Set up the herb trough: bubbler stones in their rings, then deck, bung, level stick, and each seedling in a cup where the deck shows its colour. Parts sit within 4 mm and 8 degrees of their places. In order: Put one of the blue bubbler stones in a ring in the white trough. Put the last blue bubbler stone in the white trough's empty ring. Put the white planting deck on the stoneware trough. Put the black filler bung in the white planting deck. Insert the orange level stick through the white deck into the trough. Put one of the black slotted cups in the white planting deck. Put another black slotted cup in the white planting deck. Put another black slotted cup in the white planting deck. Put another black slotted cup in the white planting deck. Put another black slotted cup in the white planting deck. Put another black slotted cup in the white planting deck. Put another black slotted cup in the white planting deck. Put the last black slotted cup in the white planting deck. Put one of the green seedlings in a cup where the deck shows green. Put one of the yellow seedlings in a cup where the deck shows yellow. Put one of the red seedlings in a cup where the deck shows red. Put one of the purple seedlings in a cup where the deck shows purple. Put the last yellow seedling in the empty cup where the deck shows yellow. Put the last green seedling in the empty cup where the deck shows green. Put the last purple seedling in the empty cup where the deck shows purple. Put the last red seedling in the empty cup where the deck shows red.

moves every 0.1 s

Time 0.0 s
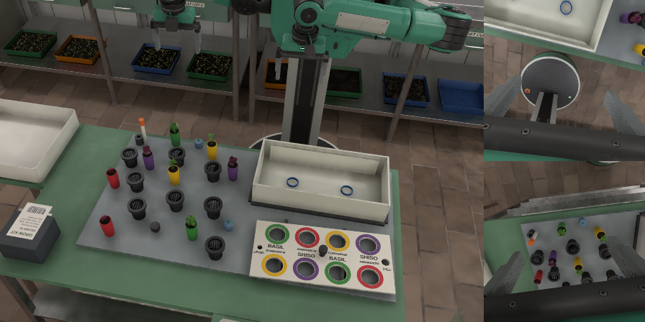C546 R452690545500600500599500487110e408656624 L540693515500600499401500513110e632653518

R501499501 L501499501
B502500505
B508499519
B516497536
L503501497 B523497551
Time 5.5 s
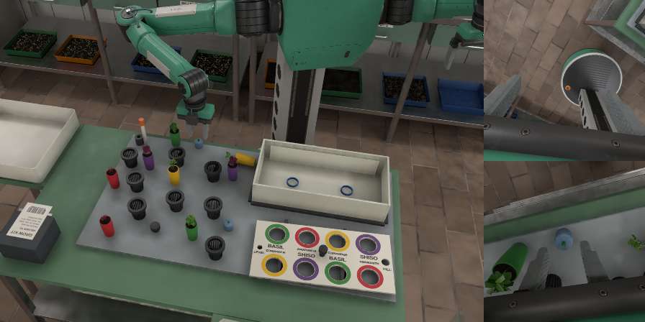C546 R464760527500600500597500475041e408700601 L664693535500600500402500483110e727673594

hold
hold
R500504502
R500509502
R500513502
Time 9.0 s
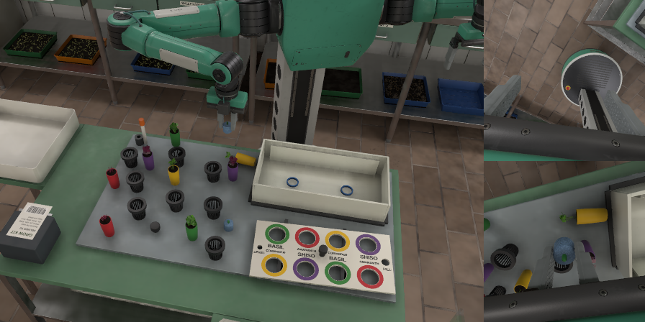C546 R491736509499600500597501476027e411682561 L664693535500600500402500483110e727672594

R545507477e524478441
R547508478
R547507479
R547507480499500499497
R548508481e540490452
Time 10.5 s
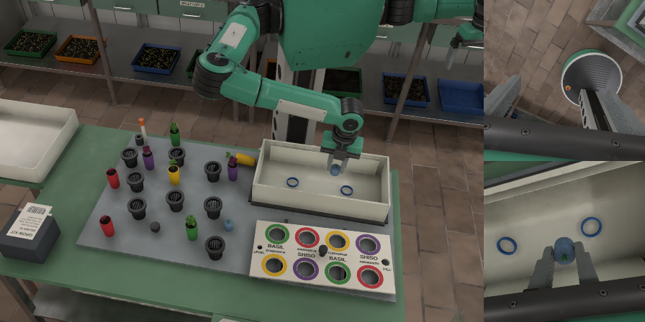C546 R573752482499600501597501475027e481674495 L665693535500600500402500483110e727672594

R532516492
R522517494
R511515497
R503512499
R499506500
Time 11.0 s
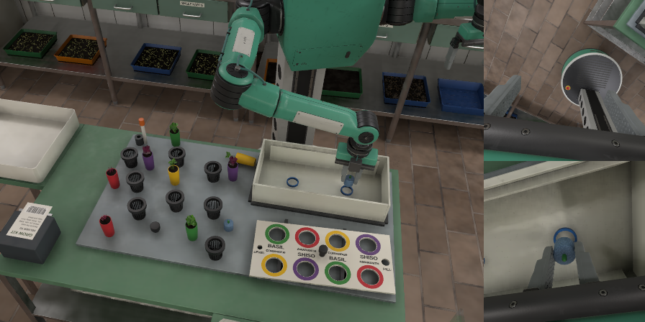C546 R582760479500600500597500475027e493680492 L665693535500600500402500483110e727672594

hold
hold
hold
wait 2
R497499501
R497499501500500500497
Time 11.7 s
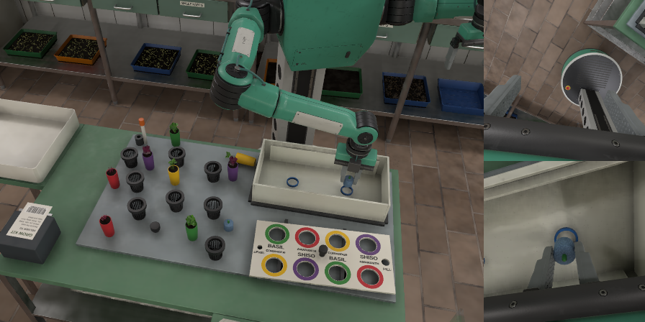C546 R581760479500600500597500475027e493680492 L665693535500600500402500483110e727672594

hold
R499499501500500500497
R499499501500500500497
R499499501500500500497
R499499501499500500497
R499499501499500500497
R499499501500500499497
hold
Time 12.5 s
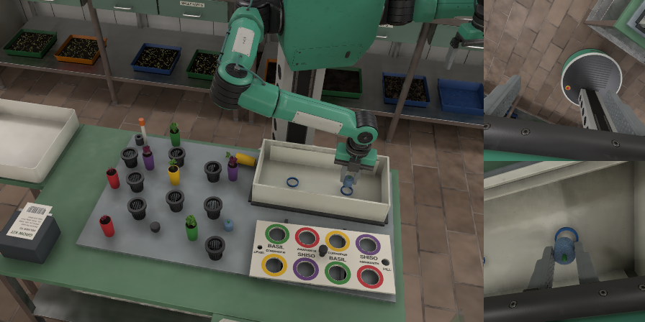C546 R581760479500600500597500475027e492680492 L665693535500600500402500483110e727672594

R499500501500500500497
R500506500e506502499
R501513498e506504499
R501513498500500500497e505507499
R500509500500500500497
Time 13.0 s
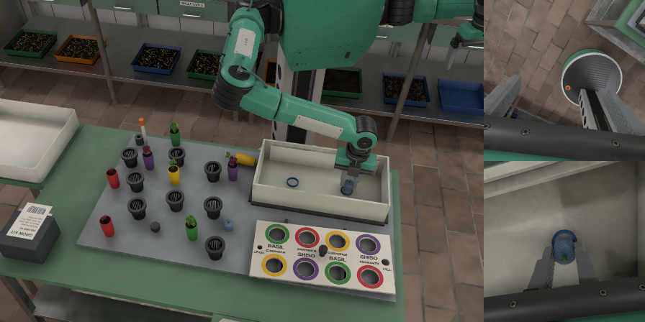C546 R582765478499600500597500475027e494681492 L665693535500600500402500483110e727672594

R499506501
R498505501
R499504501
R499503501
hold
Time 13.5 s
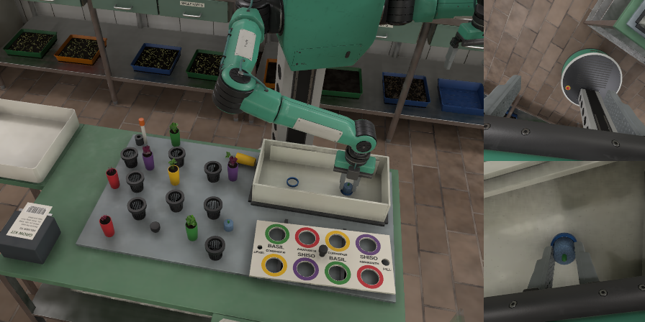C546 R582768479500600500597500475027e494683492 L665693535500600500402500483110e727672594

hold
R499499501
hold
R499499501500500500497
R499499501500500500497
R499499501500500500510
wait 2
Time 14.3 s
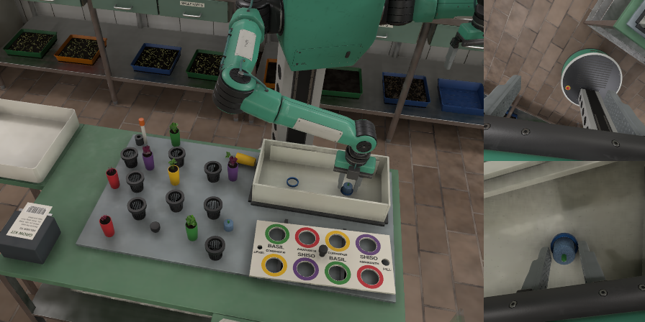C546 R582767479499600500597501475037e494683492 L665693535500600500402500483110e727672594

hold
R499496500
R499488501
R496478500
R491468498
R483463495
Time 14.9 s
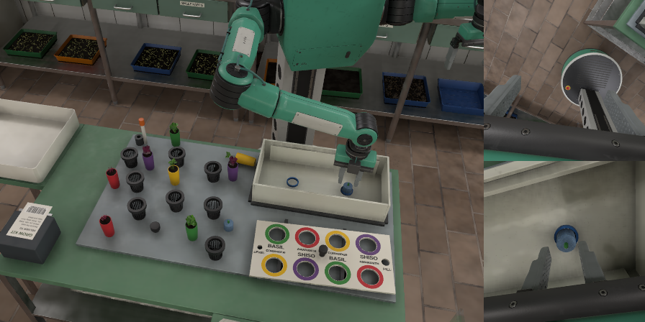C546 R580759478499600500597501475037e492678493 L665693535500600500402500483110e727672594

R471465491500499500500
R462474487500498499500
R455483484
R452489483500498500505e462496513
R451494482500497500500e465496514
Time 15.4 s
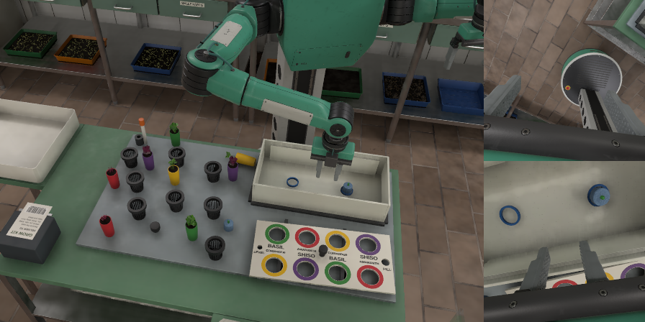C546 R559746470500600499598500478042e472672498 L665693535500600500402500483110e727672594

R451497483
R450499482500498501500
R450500482500497501500
R451502482500497500500
R450503482500497500500e474504516
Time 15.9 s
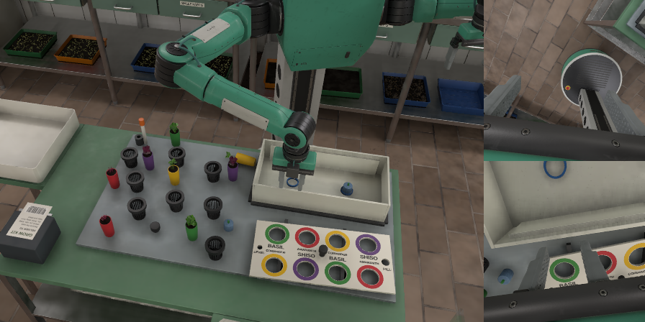C546 R532746459500600500599500483042e453674507 L665693535500600500402500483110e727672595

R452503483500498500500e478501515
R452503482500498500500
R452504482500498500500
R453507483500498500500
R455511484499498500500
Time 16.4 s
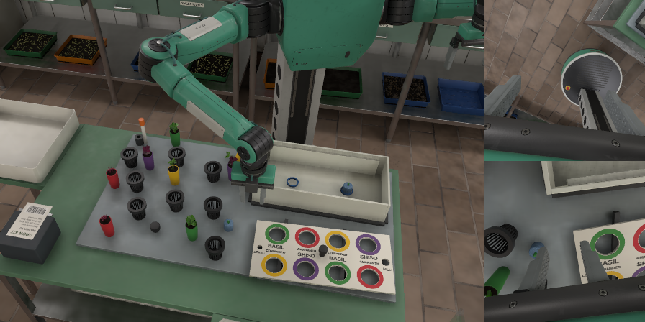C546 R508748450500600500599500487042e442677516 L664693535500600500402500483110e727672595

R461515486
R472518490500499500500
R482518494
R492515497
R498510500
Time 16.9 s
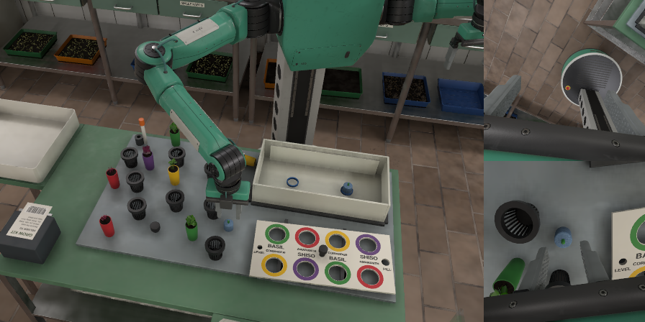C546 R491759444500600500599500489042e439681518 L664693535500600500402500483110e727672595

R501504501e504499496
R501500501
hold
hold
hold
hold
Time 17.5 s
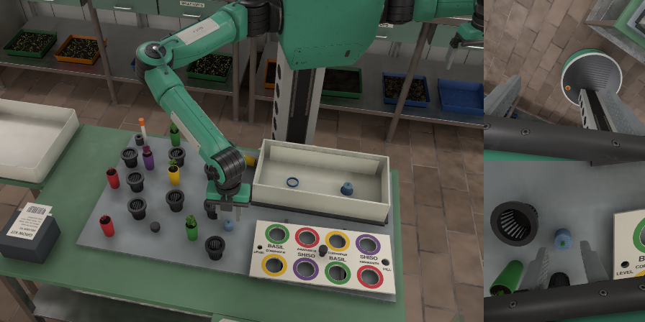C546 R491760444500600500599500489042e439681518 L664693535500600500402500483110e728672595

hold
R501498502
hold
R500499501
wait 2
R499503501
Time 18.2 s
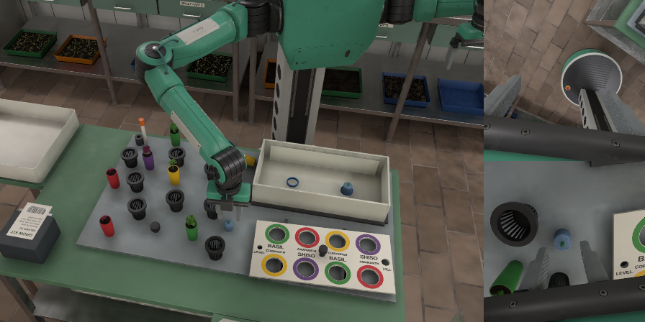C546 R491760444500600500599500489042e439681518 L664693535500600500402500483110e728672595

R498508501
R498512501
R499515501
R499514501
R499511501
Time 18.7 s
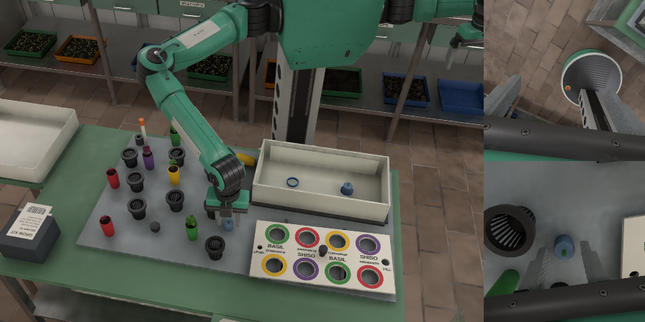C546 R491767444500600500599500489042e440684517 L664693535500600500402500483110e728672595

R500507501
R500504501
hold
hold
R500499500500500500483
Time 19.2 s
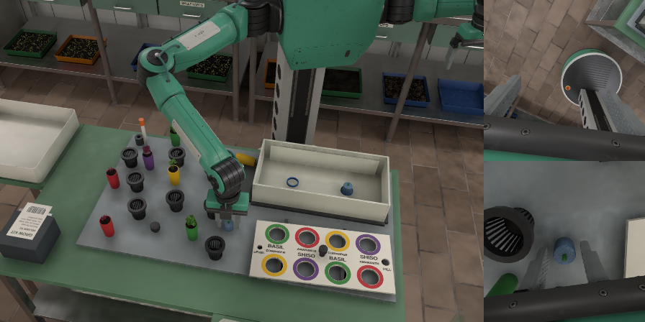C546 R491769444500600500599500489042e440685517 L664693535500600500402500483110e728672595

hold
R500499501
R500499502499500500496
hold
R500499501
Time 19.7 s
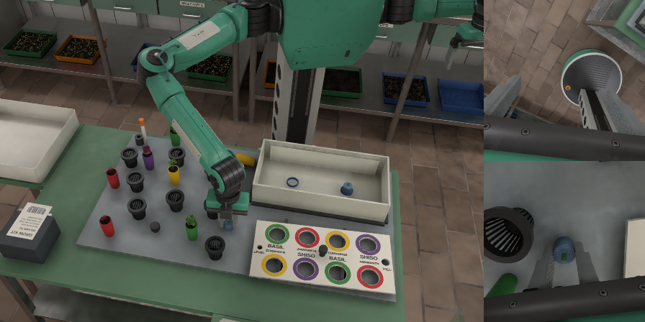C546 R491769444500600500599500489026e440685517 L664693535500600500402500483110e728672595

hold
hold
R501490502
R503481504
R509472509
R515467515
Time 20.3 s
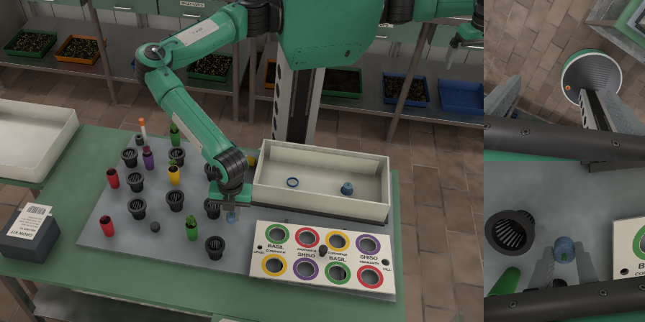C546 R494760446500600499599500489026e439682518 L664693535500600500402500483110e728672595

R521462519e500484501
R525464523e501482501
R529469527501500500500e503486499
R532476530
R535483532
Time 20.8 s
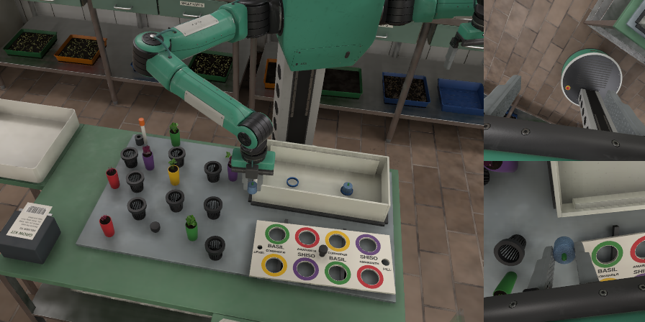C546 R509744460500600499599500489026e438674519 L664693535500600500402500483110e727672594

R537490533
R538496534
R537501534500500500500
R537507533e518499485
R535512531e521498484
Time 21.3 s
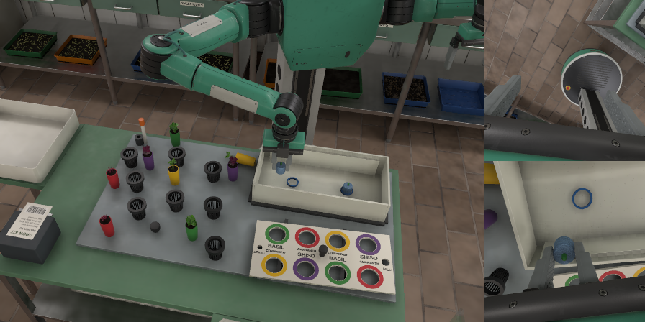C546 R531744478500600499599500489026e445673514 L664693535500600500402500483110e727672594

R530519527501500500500e520505484
R524525522e519511485
R515527515500500500500
R508525508
R502519504
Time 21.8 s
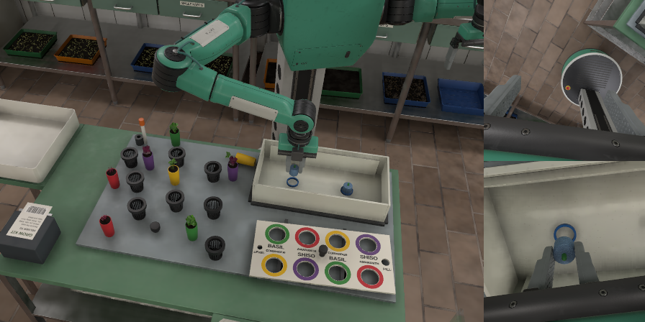C546 R540758487499600500599501489026e453677507 L665693535500600500402500483110e727672594

R500512501
R499506501
hold
hold
hold
R500506500
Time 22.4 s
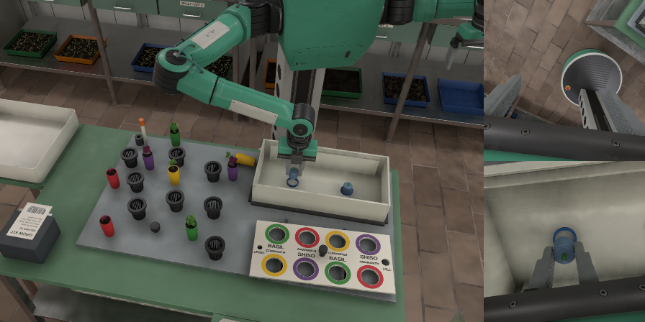C546 R540760487500600500599500489026e453679507 L665693535500600500402500483110e727672595

R500513499
R499513499
R499508500
R499506501
R499506501
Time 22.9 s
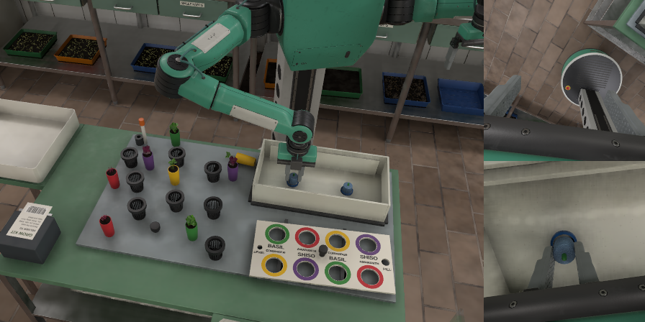C546 R540766486500600500599500489026e454682506 L665693535500600500402500483110e727672595

R499504501
R500502501
hold
hold
R499499501
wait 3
R500499501500500500511
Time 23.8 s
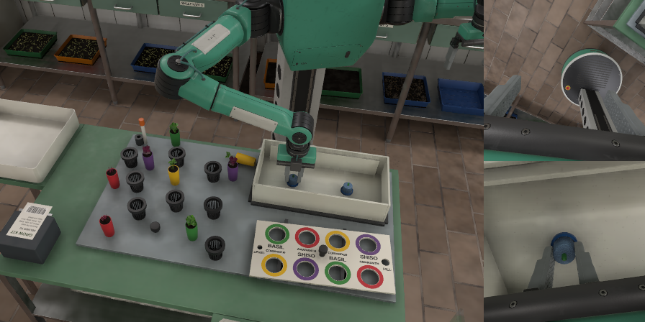C546 R540767486500600500599500489026e454683506 L665693535500600500402500483110e727672595

hold
hold
hold
R499496500
R499488500
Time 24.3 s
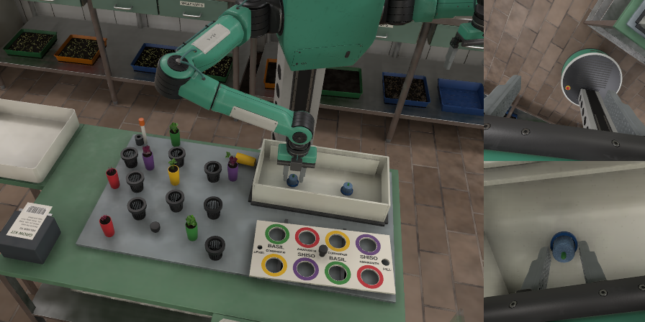C546 R540766486500600500599500489037e454683506 L665693535500600500402500483110e727672595

R500477498
R502467492
R504462483
R507467471500501500500
R509475460e517488491
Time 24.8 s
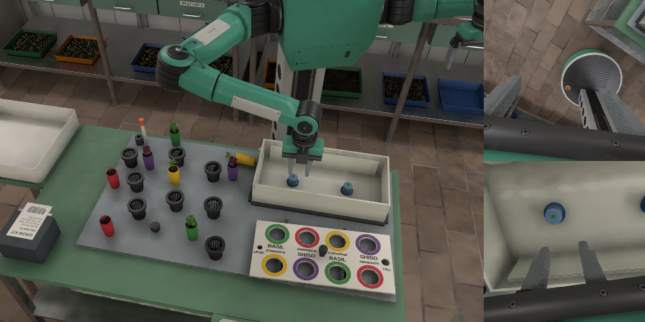C546 R543749475500600500599500488037e456676506 L665693535500600500402500482110e727672595

R511485453500501500500e525492487
R512492449500502500500
R512499448499502499500
R511504448499502499500
R511506449499502500500
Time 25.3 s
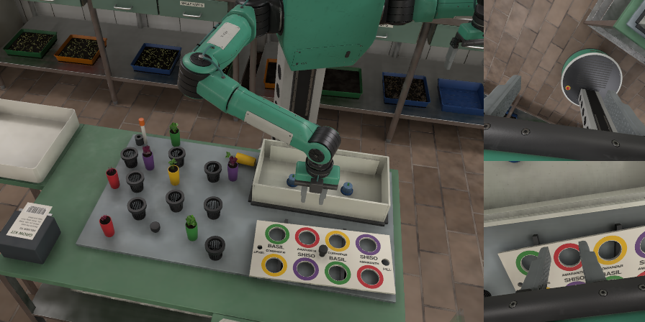C546 R550748446500600501599500485037e471676498 L665693535500600500402500483110e728672595

R511508450499502500500
R511510451
R510512455499501500500
R508511463
R505511474
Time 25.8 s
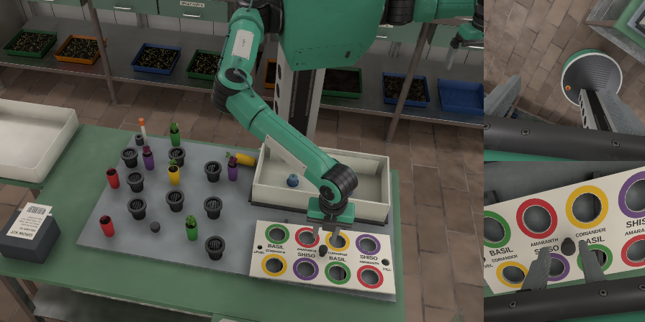C546 R555754422500600501599500483037e493683492 L665693535500600500402500483110e728672595

R502512486
R500510495
R499505499499501500500
hold
hold
hold
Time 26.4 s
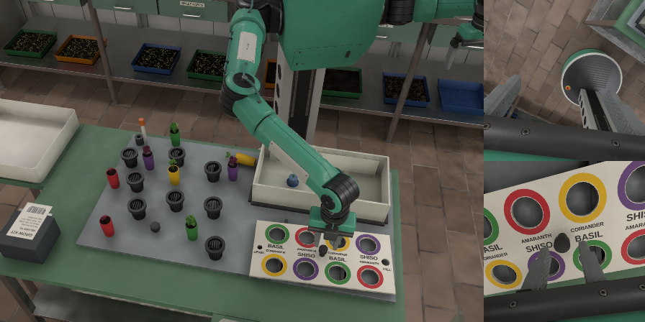C546 R556757420500600500598500482037e498686492 L665693535500600500402500483110e728672595

hold
R498499502
R497499502
hold
hold
hold
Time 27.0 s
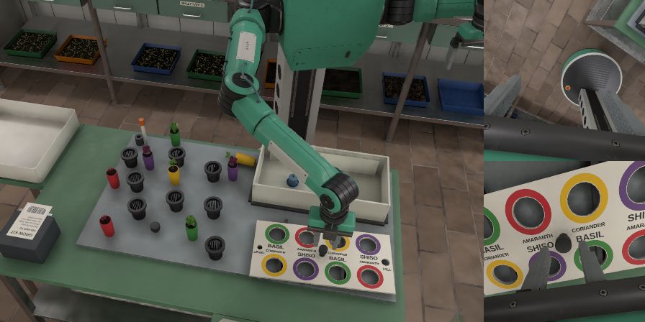C546 R555757420500600500598500482037e497686492 L665693535500600500402500483110e728672595

R498505501
R497510501
R497514500
R498514500
R499512501
